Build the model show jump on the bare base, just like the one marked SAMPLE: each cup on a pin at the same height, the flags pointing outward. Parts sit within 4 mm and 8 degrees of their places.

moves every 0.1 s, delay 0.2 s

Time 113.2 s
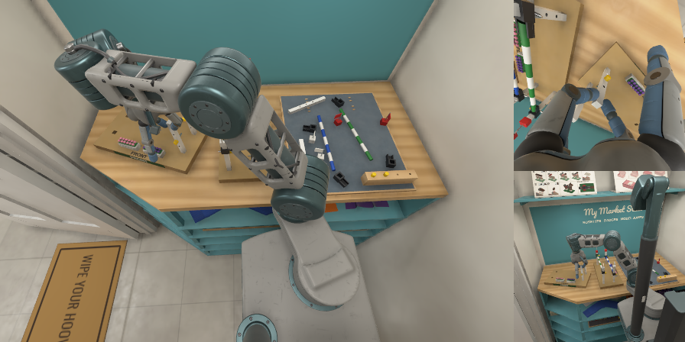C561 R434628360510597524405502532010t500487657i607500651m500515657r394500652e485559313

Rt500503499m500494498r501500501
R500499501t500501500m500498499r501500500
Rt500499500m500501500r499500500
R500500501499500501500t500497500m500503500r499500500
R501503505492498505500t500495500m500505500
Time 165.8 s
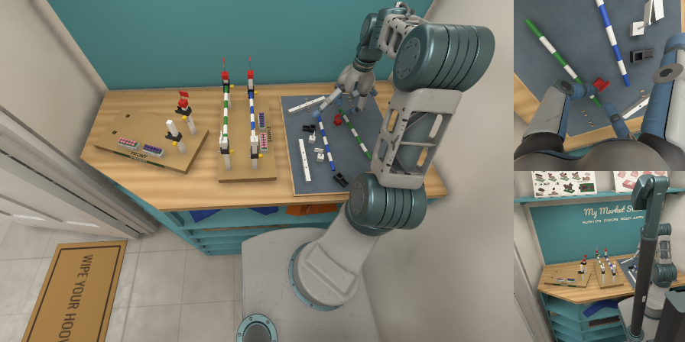C561 R575647398500600500458500591030t500476657i624500638m500525657r376500638e568558330

R500514500
R500525500
R500535500
R500534500
R500522500
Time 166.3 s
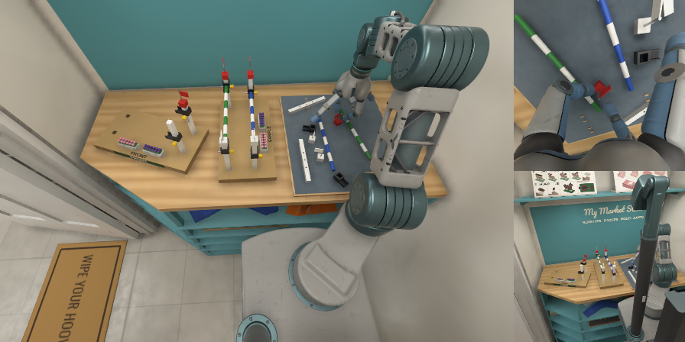C561 R575657398500600500458500591031t500475657i624500638m500525657r376500638e568560334

R500510500
hold
R500501500
hold
hold
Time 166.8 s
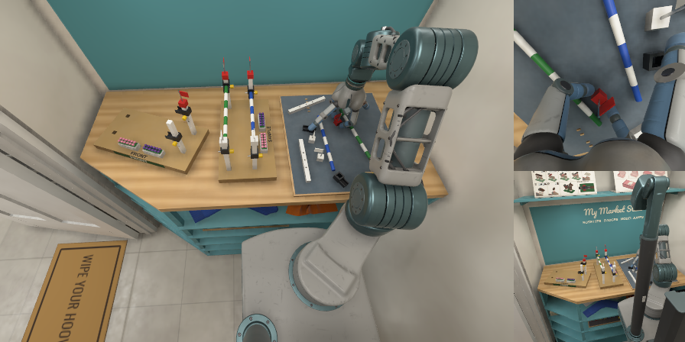C561 R575664398500600500458500591031t500475657i624500638m500525657r376500638e569562336

Rt500504500m500495500
hold
Rt500505500m500495500
Rt500505500m500495500
Rt500505500m500495500
Rt500505500m500495500
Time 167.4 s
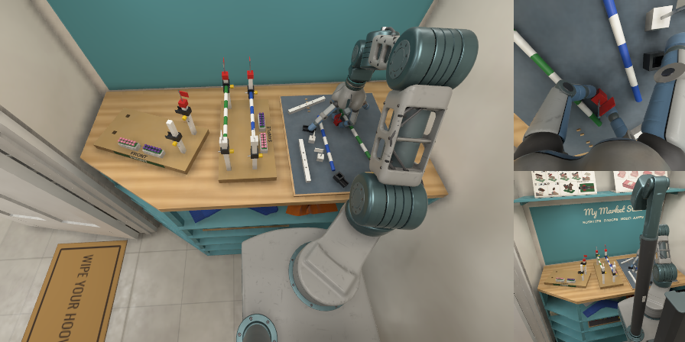C561 R575664398500600500458500591021t500480657i624500638m500520657r376500638e569562336

Rt500502499i499500501m500496498
Rt500503497i494500505m500493496r503500503
Ri493500506r506500505
Rt500506498i493500506m500491497r507500506
R500499500i493500505m500492497r506500505
R500498500i493500505r507500505
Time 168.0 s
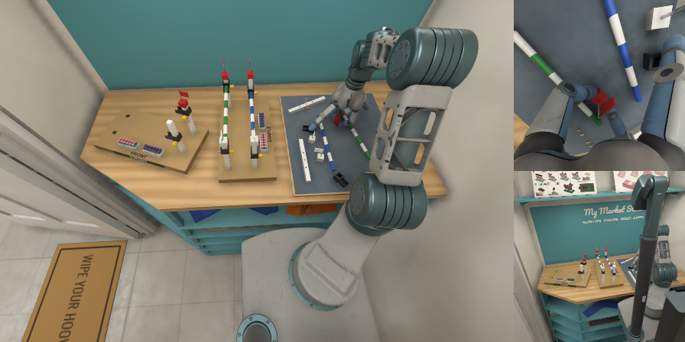C561 R575664398500600500458500591017t500481657i619500642m500517657r380500642e569562336

R500495500i493500505r506500504
R500492500i494500504
R500485500500499500500i495500503r505500504
R498477499500497500500r505500503
R491468498500490500500
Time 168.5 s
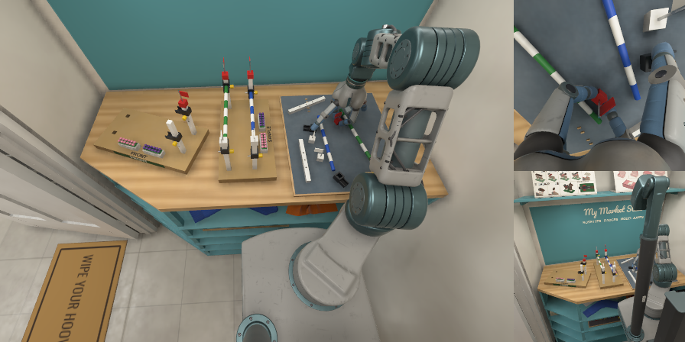C561 R575661398500600500458500591017t500482658i610500649m500518658r388500648e568561334

R480460495500479500500i499500501r500500499
R471460493500468500500r501500500
R466465491499461500500
R463471490499457500500
R462474491500456500500
